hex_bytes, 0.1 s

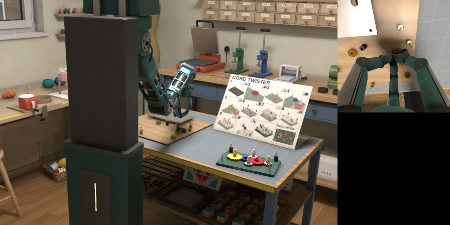R 72 558 1811, 1 100 1, 31 1 -95, 9, tips 0 -13 151, 10 6 152, -13 7 152. Base. Camera 651, 1 29 96, 100 -2 0

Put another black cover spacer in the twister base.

86691A7EE7F97FF88DFFF800800800800800800800800800800800800
